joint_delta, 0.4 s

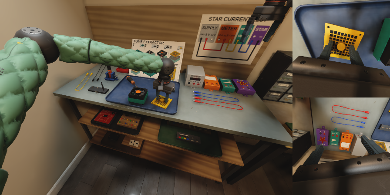R joints -14 122 23 96 121 -92 17, 671 -586 1147, 0 0 -100, 0 100 0, 110. L joints 104 12 -105 102 101 -75 49, 663 -166 825, 0 0 -100, 62 79 0, 46. Torso joints 488. Camera 146 -15 1260, 78 -8 -62, -11 -99 0

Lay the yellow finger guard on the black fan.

R500500500500500500500500 L500500500500501499500471
